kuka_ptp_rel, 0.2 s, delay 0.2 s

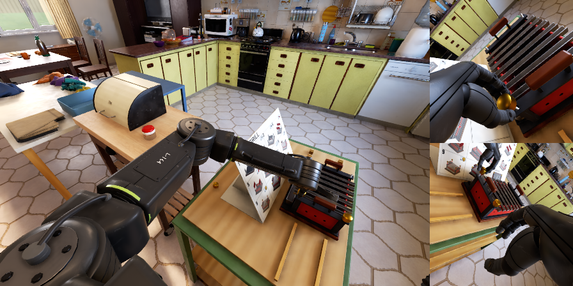R joints 113 86 -126 130 72 -37 15, 432 -259 214, 9 7 -99, 81 57 11, 40, tips 12 13 104, 20 66 105, 6 66 105, -9 34 55, -18 32 50. L joints 83 21 -101 88 45 -65 83, 600 24 147, 2 -3 -100, -100 -1 -2, 19, tips 12 -21 105, 20 -53 106, 5 -53 105, -8 -35 49, -18 -34 44. Torso joints 734. Base. Head 36 38. Camera 123 49 657, 63 46 -62, 59 -81 0

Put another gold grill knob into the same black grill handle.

R: PTP_REL {A1 -0.01, A2 -0.05, A3 0.00, A4 -0.03, A5 -0.01, A6 0.01, A7 0.03}
R: GRIP(40.7)
L: PTP_REL {A1 -0.37, A2 0.01, A3 -0.09, A4 -0.21, A5 -0.36, A6 0.28, A7 0.08}
L: GRIP(4.4)
